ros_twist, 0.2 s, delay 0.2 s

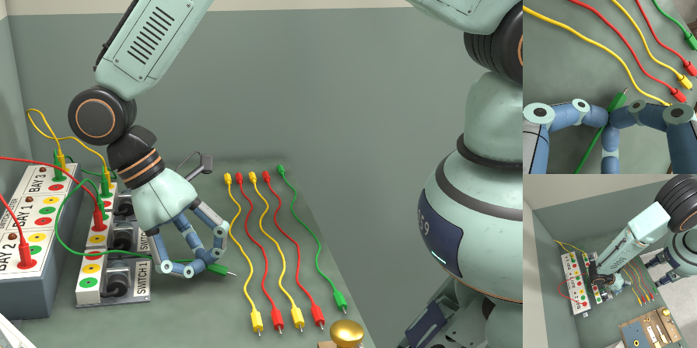R 421 60 23, -49 21 -85, -5 96 27, 4, tips 0 -11 131, 8 4 130, -9 5 131. Base. Camera 455 749 483, -14 -90 -42, -99 15 0

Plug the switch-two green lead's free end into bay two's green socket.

twist: {linear: {x: 0.000, y: 0.000, z: 0.000}, angular: {x: 0.00, y: 0.00, z: 0.00}}
gripper: {position: 0.000}
thumb: {thumb_x: 0.000, thumb_y: 0.008, thumb_z: -0.005}
index: {index_x: -0.008, index_y: -0.003, index_z: -0.001}
middle: {middle_x: 0.015, middle_y: -0.007, middle_z: -0.003}
cmd_vel: {linear: {x: 0.000, y: 0.000}, angular: {z: 0.00}}
